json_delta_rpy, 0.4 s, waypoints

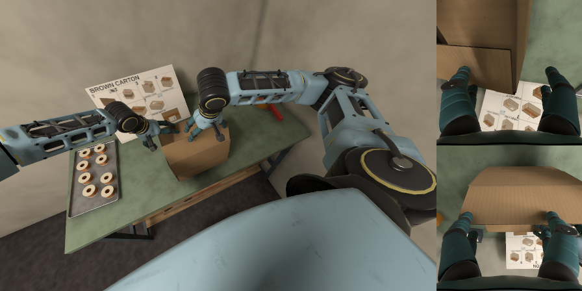R 436 -153 283, 34 -1 -94, 1 100 0, 112, tips 19 -66 131, 19 67 131, -19 66 131, -19 -66 131. L 560 7 190, 29 -28 -91, 8 96 -27, 112, tips 19 66 131, 19 -70 130, -19 -66 131, -19 66 131. Base. Head -28 57. Camera 113 -33 696, 48 -25 -84, -46 -89 0

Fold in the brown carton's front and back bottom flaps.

{"right": {"position": {"x": 44.6, "y": -1.2, "z": -32.7}, "rotation": {"roll": 0.1, "pitch": -0.3, "yaw": 0.0}, "thumb": {"thumb_x": -0.4, "thumb_y": 0.4, "thumb_z": -0.2}, "index": {"index_x": 0.0, "index_y": -0.5, "index_z": 0.2}, "middle": {"middle_x": 0.0, "middle_y": 0.1, "middle_z": -0.1}, "ring": {"ring_x": 0.0, "ring_y": -0.3, "ring_z": -0.1}}, "left": {"position": {"x": 0.3, "y": 1.0, "z": -6.5}, "rotation": {"roll": 1.9, "pitch": -0.2, "yaw": -0.4}, "grip": 0.92, "thumb": {"thumb_x": 0.0, "thumb_y": 0.4, "thumb_z": 0.5}, "index": {"index_x": 0.0, "index_y": 21.3, "index_z": 6.2}, "middle": {"middle_x": 0.0, "middle_y": -0.5, "middle_z": -0.8}}, "base": {"forward": 0.0, "left": 0.1, "turn_left": 0.0}}
